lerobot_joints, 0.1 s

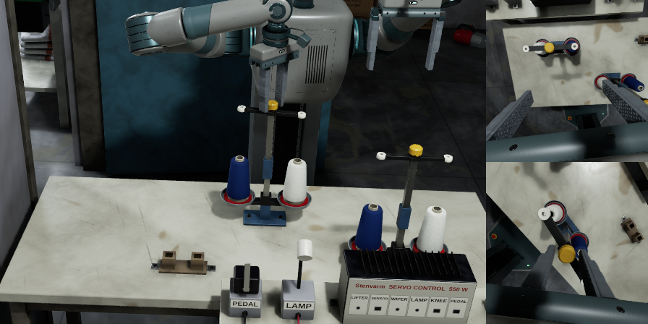R joints 111 35 -78 111 -65 105 -136, 497 -144 360, 0 0 -100, 61 -79 0, 44. L joints 130 12 -102 48 -58 113 -140, 657 123 538, 0 0 -100, 0 -100 0, 128. Torso joints 586. Base. Camera 2170 -398 1169, -86 10 -50, 9 100 4
{"right_j1.pos": 110.9, "right_j2.pos": 34.7, "right_j3.pos": -78.2, "right_j4.pos": 110.8, "right_j5.pos": -65.1, "right_j6.pos": 105.0, "right_j7.pos": -136.3, "right_grip.pos": 35, "left_j1.pos": 130.0, "left_j2.pos": 11.6, "left_j3.pos": -101.6, "left_j4.pos": 48.4, "left_j5.pos": -58.0, "left_j6.pos": 113.3, "left_j7.pos": -140.5, "left_grip.pos": 100, "t1.pos": 585.8, "forward.pos": 0.0, "left.pos": 0.0, "turn_left.pos": 0.0}

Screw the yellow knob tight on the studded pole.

{"right_j1.pos": 110.9, "right_j2.pos": 34.7, "right_j3.pos": -78.2, "right_j4.pos": 110.7, "right_j5.pos": -65.1, "right_j6.pos": 105.0, "right_j7.pos": -136.4, "right_grip.pos": 4, "left_j1.pos": 130.0, "left_j2.pos": 11.6, "left_j3.pos": -101.6, "left_j4.pos": 48.4, "left_j5.pos": -58.0, "left_j6.pos": 113.3, "left_j7.pos": -140.5, "left_grip.pos": 100, "t1.pos": 585.8, "forward.pos": 0.0, "left.pos": 0.0, "turn_left.pos": 0.0}
